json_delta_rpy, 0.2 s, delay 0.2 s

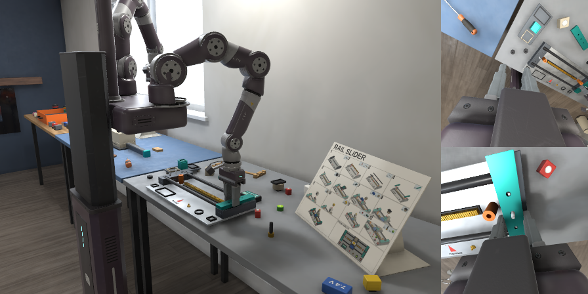R 261 -259 60, 0 0 -100, 0 -100 0, 33. L 301 351 388, 0 0 -100, 35 -94 1, 32. Base. Camera -503 -1185 567, 59 77 -24, 79 -61 -1

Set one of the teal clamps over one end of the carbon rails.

{"right": {"position": {"x": 0.2, "y": -0.4, "z": 1.8}, "rotation": {"roll": 0.1, "pitch": 0.1, "yaw": 0.0}, "grip": 0.51}, "left": {"position": {"x": 0.3, "y": -0.3, "z": 0.0}}}
